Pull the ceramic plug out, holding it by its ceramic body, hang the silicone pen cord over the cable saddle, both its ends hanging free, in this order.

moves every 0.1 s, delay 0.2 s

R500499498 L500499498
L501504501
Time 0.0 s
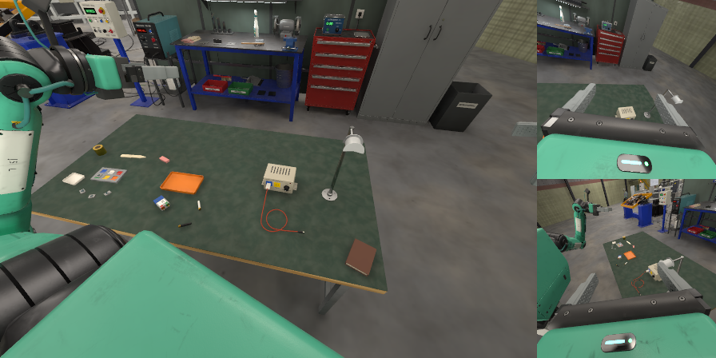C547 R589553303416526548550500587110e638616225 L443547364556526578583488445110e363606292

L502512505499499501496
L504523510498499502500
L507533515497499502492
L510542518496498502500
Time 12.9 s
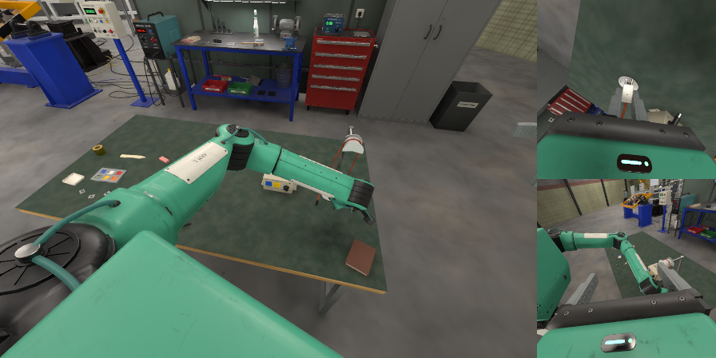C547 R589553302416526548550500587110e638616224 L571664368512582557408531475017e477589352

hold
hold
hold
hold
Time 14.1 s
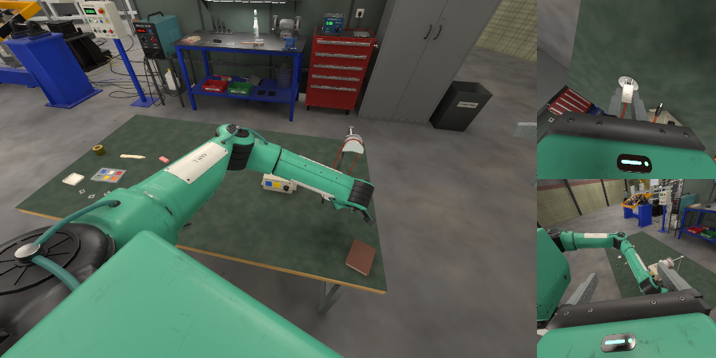C547 R589553302416526548550500587110e638616224 L571664368512582557408531475017e477589352

hold
hold
hold
hold
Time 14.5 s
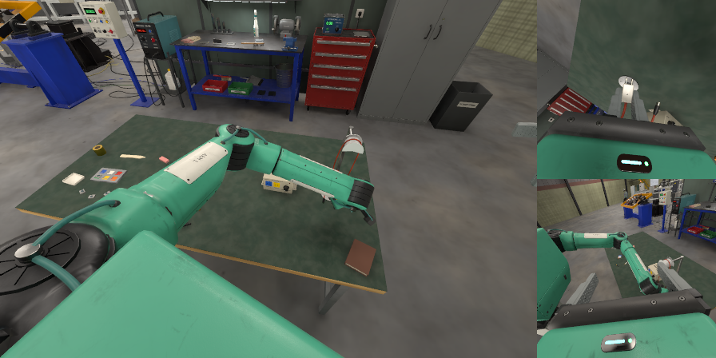C547 R589553302416526548550500587110e638616224 L571664368512582557408531475017e477589352

hold
hold
hold
hold
hold
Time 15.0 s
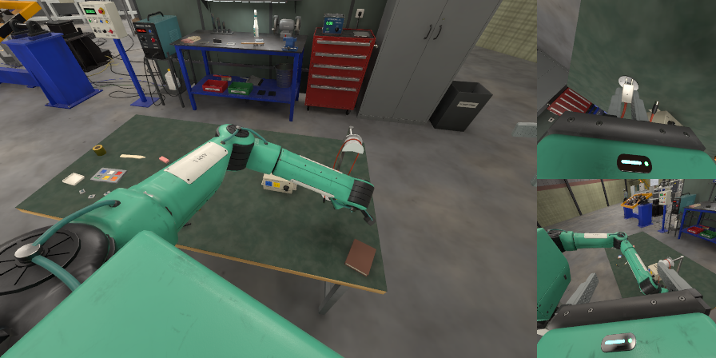C547 R589553302416526548550500587110e638616224 L571664368512582557408531475017e477589352

hold
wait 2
L499499500500500500540
L498499500500500500540
L498498499500500500531
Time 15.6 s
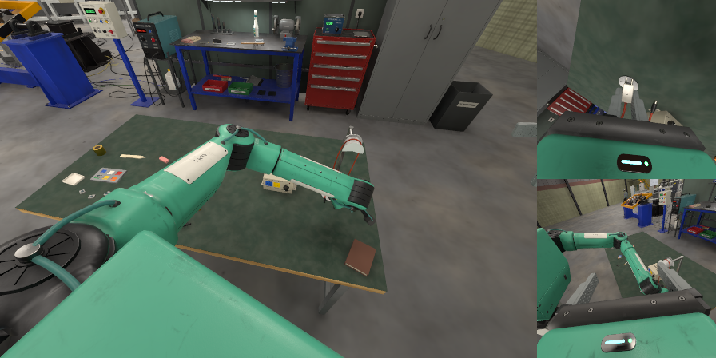C547 R589553302416526548550500587110e638616224 L571664368512582557408531475030e477589352

hold
L500498497500500500503
L503497491
L506494483500500499507
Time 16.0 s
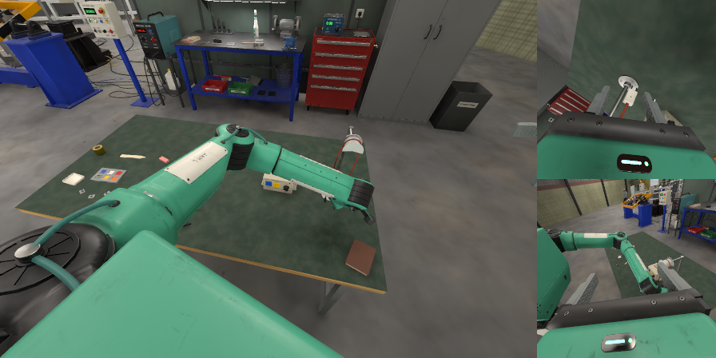C547 R589553302416526548550500587110e638616224 L571664368512582557408531475063e477589352

L510490473
L512488467500500500507
L514487464
L513488467500499500503
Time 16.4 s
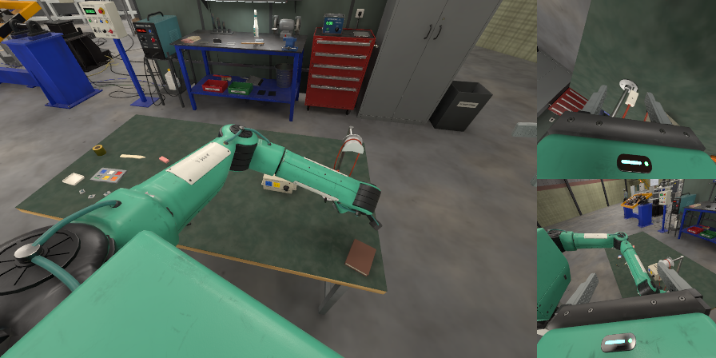C547 R589553302416526548550500587110e638616224 L575661359512582557409531475077e482589350

L509491475
L505495485500500500500
L501497493
hold
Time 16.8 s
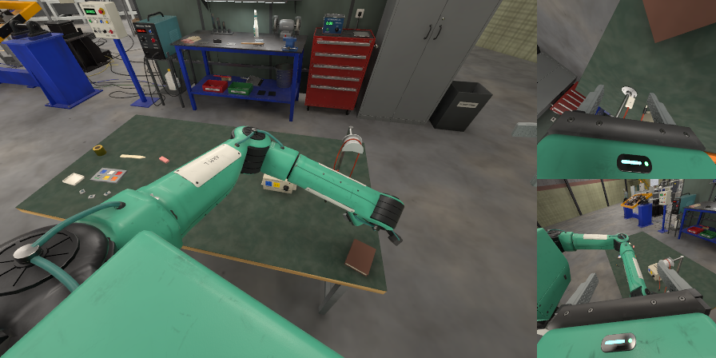C547 R589553302416526548550500587110e637616225 L579657347512581557409531474080e488588348

hold
hold
hold
hold
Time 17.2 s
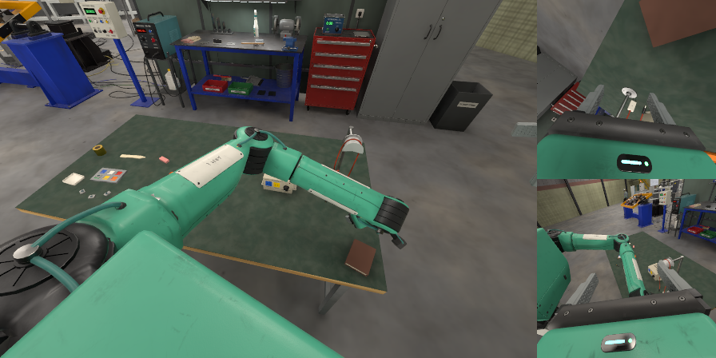C547 R589553302416526548550500587110e637615225 L580657346512581557409531474080e489588348

hold
L498499500
hold
hold
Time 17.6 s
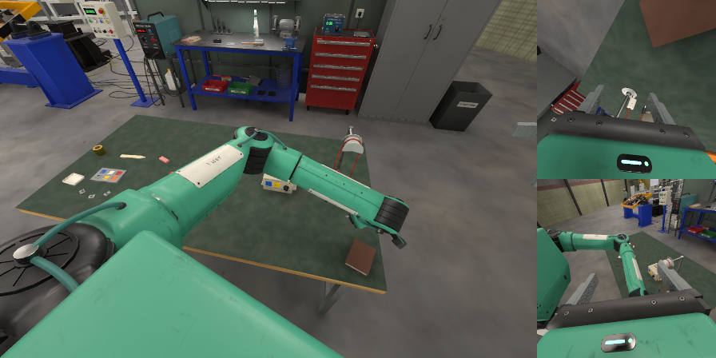C547 R589553302416526548550500587110e637615225 L580657346512581557409531474080e489588348

hold
hold
hold
hold
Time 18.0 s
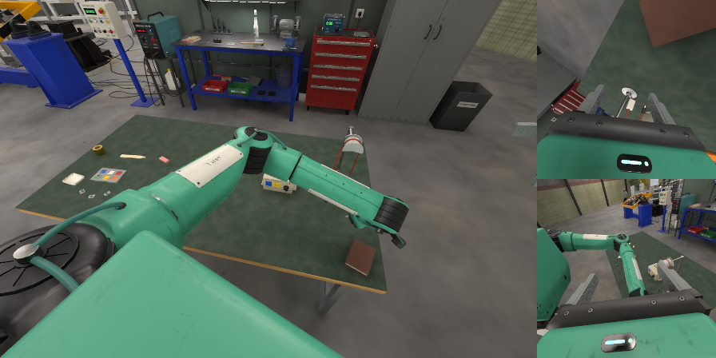C547 R589553302416526548550500587110e637615225 L580657346512581557409531474080e489588348

hold
hold
hold
hold
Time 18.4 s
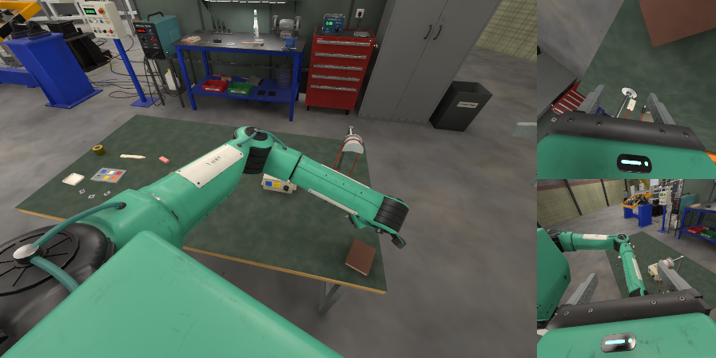C547 R589553302416526548550500587110e637615225 L580657346512581557409531474080e489588348

hold
hold
hold
hold
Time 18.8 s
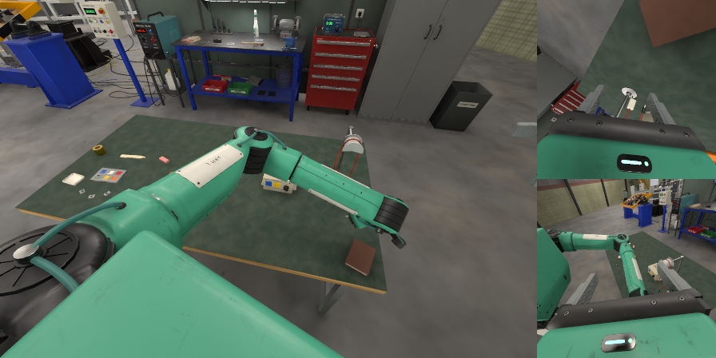C547 R589553302416526548550500587110e637615225 L580657346512581557409531474080e489588348

done
